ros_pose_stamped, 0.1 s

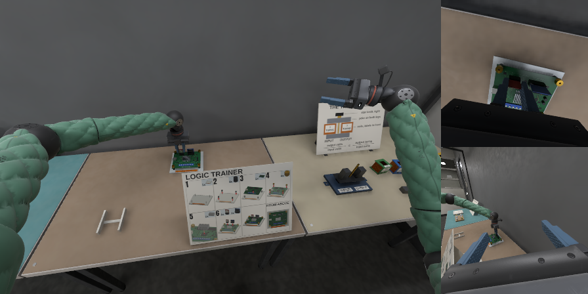R 794 -370 476, 46 89 -7, 87 -43 23, 110. L 879 258 65, -1 0 -100, 12 -99 0, 25. Base. Camera 147 1 766, 74 3 -67, 4 -100 0
right_pose: {position: {x: 0.7937, y: -0.3696, z: 0.4761}, orientation: {x: -0.576, y: -0.450, z: -0.620, w: 0.283}}
right_gripper: {position: 0.1100}
left_pose: {position: {x: 0.8794, y: 0.2581, z: 0.0648}, orientation: {x: -0.998, y: -0.059, z: 0.004, w: 0.000}}
left_gripper: {position: 0.0249}
base: {forward: 0.0000, left: 0.0000, turn_left: 0.000}

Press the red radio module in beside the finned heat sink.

right_pose: {position: {x: 0.7936, y: -0.3696, z: 0.4764}, orientation: {x: -0.576, y: -0.451, z: -0.621, w: 0.283}}
left_pose: {position: {x: 0.8800, y: 0.2584, z: 0.0669}, orientation: {x: -0.998, y: -0.059, z: 0.001, w: -0.001}}
left_gripper: {position: 0.0000}
